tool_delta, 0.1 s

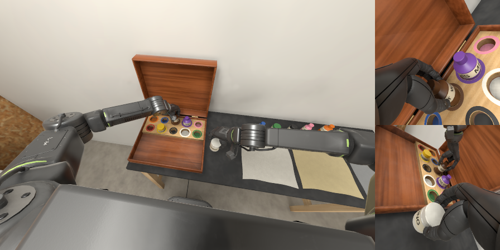R 129 512 257, 0 100 0, -64 0 77, 39, tips 13 12 104, 20 64 105, 6 64 105, -9 36 47, -18 35 43. L -72 569 449, 0 100 -1, -48 0 -88, 31, tips 13 -17 104, 20 -60 105, 5 -60 105, -9 -36 47, -18 -35 43. Base. Head 8 55. Camera 1479, 0 82 57, 100 0 0

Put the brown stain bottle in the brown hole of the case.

R500500500500500500485t501519496i499489498m500490497r500500500l500500500 L500500506500500500485t501482496i499510498m500509497r500501500l500500500
